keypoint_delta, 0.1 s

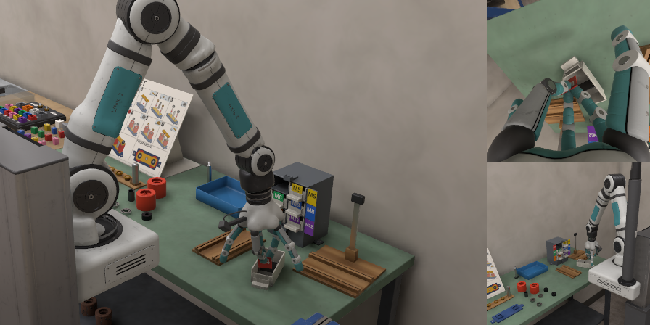R 83 773 1282, 14 99 -1, 35 -4 94, 2, tips 0 -7 146, 94 -31 143, 6 7 147, -6 7 147, -94 -30 143. Base. Camera 852, 2 38 92, 100 -4 0

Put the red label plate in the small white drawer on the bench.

R495503499500499501497500493t500504498i500500500m495495496r505495496l500500500 B500500500
